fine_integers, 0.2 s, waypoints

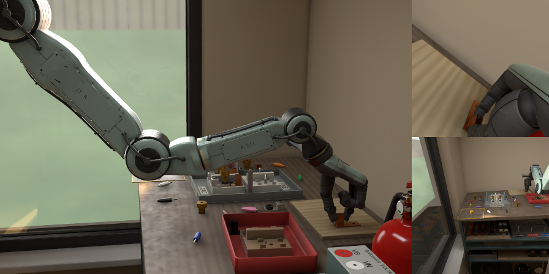R 799 -102 43, 0 -1 -100, 100 -6 1, 3, tips 20 39 149, 22 71 150, 8 52 88, -13 49 78. Base. Camera 219 -1144 500, 22 95 -22, 97 -23 0
79867,-10237,4284,22799,21463,-47,286,1972,3934,14880,2169,7051,15006,792,5210,8787,-1326,4867,7804,0,0,0

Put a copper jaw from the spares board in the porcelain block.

79876,-10241,4771,22796,21461,-42,0,2067,5291,14494,2369,5851,14606,792,5210,8387,-1326,4867,7404,-2,0,5
